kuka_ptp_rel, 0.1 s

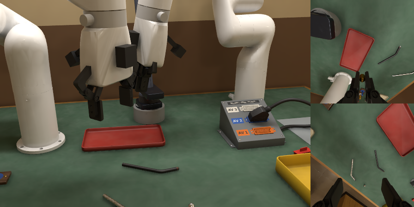R joints 91 -53 -53 150 -41 73 -150, 321 -176 1003, 0 0 -100, -59 81 0, 79. L joints 4 -27 63 138 41 54 141, 173 -74 1001, -8 -19 -98, 98 16 -11, 11. Camera 891 -279 1214, -89 30 -35, 33 95 -2

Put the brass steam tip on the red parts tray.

R: GRIP(89.0)
L: PTP_REL {A1 -6.93, A2 4.14, A3 10.08, A4 -1.41, A5 -5.57, A6 -2.75, A7 -1.13}
L: GRIP(0.2)
